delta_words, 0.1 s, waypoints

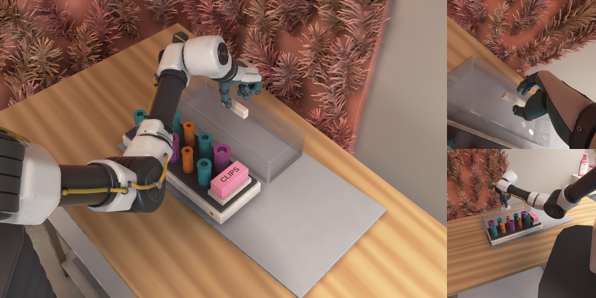R 33 928 964, -1 100 0, 70 1 71, 32, tips 15 24 125, 24 71 125, 6 70 125, -10 40 66, -22 39 59. Base. Camera 1875, 0 75 66, 100 -1 0

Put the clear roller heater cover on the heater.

R down 4 tipaway 0 close 2t500503500i500498500m500497500r500500500l500500499 B500500500
